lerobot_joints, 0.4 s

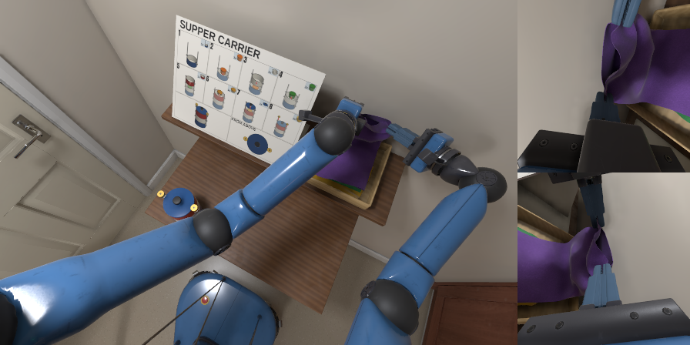R joints 16 50 56 68 -81 48, 786 -202 483, 49 81 -32, 54 0 84, 2. L joints -28 48 72 -20 -68 -65, 780 -81 489, 82 -8 -56, -57 -1 -83, 2. Torso joints 841. Base. Camera 293 -51 1037, 36 17 -92, 47 -88 2
{"right_j1.pos": 15.7, "right_j2.pos": 50.4, "right_j3.pos": 55.7, "right_j4.pos": 67.5, "right_j5.pos": -80.9, "right_j6.pos": 47.9, "right_grip.pos": 2, "left_j1.pos": -28.4, "left_j2.pos": 47.7, "left_j3.pos": 72.2, "left_j4.pos": -20.5, "left_j5.pos": -67.8, "left_j6.pos": -65.1, "left_grip.pos": 2, "t1.pos": 841.0, "forward.pos": 0.0, "left.pos": 0.0, "turn_left.pos": 0.0}

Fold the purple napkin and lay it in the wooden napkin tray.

{"right_j1.pos": 15.7, "right_j2.pos": 50.6, "right_j3.pos": 51.8, "right_j4.pos": 68.5, "right_j5.pos": -79.2, "right_j6.pos": 43.8, "right_grip.pos": 3, "left_j1.pos": -29.0, "left_j2.pos": 46.6, "left_j3.pos": 70.5, "left_j4.pos": -23.2, "left_j5.pos": -64.8, "left_j6.pos": -63.0, "left_grip.pos": 3, "t1.pos": 841.0, "forward.pos": 0.1, "left.pos": 0.0, "turn_left.pos": 0.0}
